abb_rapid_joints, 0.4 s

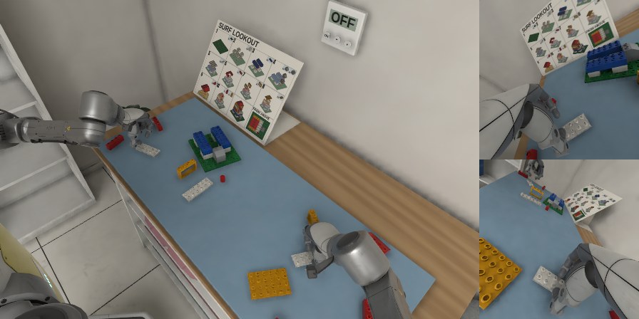R joints 69 80 -100 93 -43 27 118, 591 -336 822, 0 0 -100, 59 81 0, 11, tips 16 31 122, 18 70 124, 7 47 80, -11 44 71. L joints 25 57 -37 134 26 -95 75, 551 297 858, 1 0 -100, -96 -28 -1, 11, tips 16 -31 122, 18 -70 124, 7 -47 80, -11 -44 72. Torso joints 659. Base. Camera 182 -453 1585, 51 46 -73, 66 -75 0
T_ROB_R: MoveAbsJ [69.2,80.3,-99.6,93.0,-43.3,26.8,118.1], vmax, fine, tool0;
T_ROB_R: g_MoveTo 11.0;
T_ROB_R: Set_thumb [16.5,31.3,122.4];
T_ROB_R: Set_index [17.9,69.9,124.0];
T_ROB_R: Set_middle [7.1,47.1,80.3];
T_ROB_R: Set_ring [-11.0,43.7,71.3];
T_ROB_L: MoveAbsJ [25.5,57.0,-37.2,134.2,25.9,-95.2,75.4], vmax, fine, tool0;
T_ROB_L: g_MoveTo 11.0;
T_ROB_L: Set_thumb [16.5,-31.2,122.2];
T_ROB_L: Set_index [18.1,-69.8,123.5];
T_ROB_L: Set_middle [6.6,-46.9,80.1];
T_ROB_L: Set_ring [-10.6,-43.7,71.6];
Set_torso [658.8];
Set_base [0.0,0.0,0.0];

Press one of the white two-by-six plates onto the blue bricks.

T_ROB_R: g_MoveTo 0.0;
T_ROB_R: Set_thumb [17.2,36.8,121.3];
T_ROB_R: Set_index [18.7,64.5,122.5];
T_ROB_R: Set_middle [7.1,47.1,80.4];
T_ROB_R: Set_ring [-11.0,43.3,70.8];
T_ROB_L: g_MoveTo 11.3;
T_ROB_L: Set_thumb [16.3,-31.0,122.2];
T_ROB_L: Set_index [18.0,-69.7,123.5];
T_ROB_L: Set_middle [6.8,-47.0,80.7];
T_ROB_L: Set_ring [-10.6,-43.7,71.9];
Set_base [0.0,-0.1,0.0];
